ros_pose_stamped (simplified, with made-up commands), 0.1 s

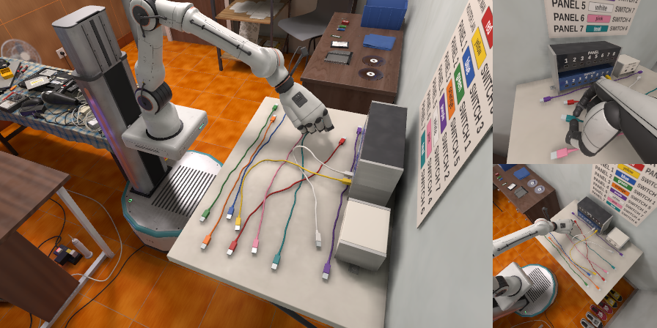R 751 18 41, 30 41 -86, 75 -66 -5, 0, tips 25 52 154, 26 81 156, 9 64 89, -15 61 79, -31 60 73. Base. Camera 835 -800 698, -29 62 -73, 93 37 -5
pose: {position: {x: 0.7510, y: 0.0175, z: 0.0412}, orientation: {x: -0.882, y: -0.392, z: -0.228, w: 0.129}}
gripper: {position: 0.0000}
thumb: {thumb_x: 0.0251, thumb_y: 0.0517, thumb_z: 0.1541}
index: {index_x: 0.0257, index_y: 0.0813, index_z: 0.1564}
middle: {middle_x: 0.0092, middle_y: 0.0645, middle_z: 0.0889}
ring: {ring_x: -0.0147, ring_y: 0.0612, ring_z: 0.0794}
little: {little_x: -0.0313, little_y: 0.0597, little_z: 0.0726}
base: {forward: 0.0000, left: 0.0000, turn_left: 0.000}

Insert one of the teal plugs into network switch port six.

pose: {position: {x: 0.7520, y: 0.0080, z: 0.0430}, orientation: {x: -0.911, y: -0.325, z: -0.233, w: 0.103}}
thumb: {thumb_x: 0.0260, thumb_y: 0.0643, thumb_z: 0.1480}
index: {index_x: 0.0276, index_y: 0.0697, index_z: 0.1503}
middle: {middle_x: 0.0092, middle_y: 0.0642, middle_z: 0.0893}
ring: {ring_x: -0.0151, ring_y: 0.0617, ring_z: 0.0790}
little: {little_x: -0.0305, little_y: 0.0592, little_z: 0.0730}
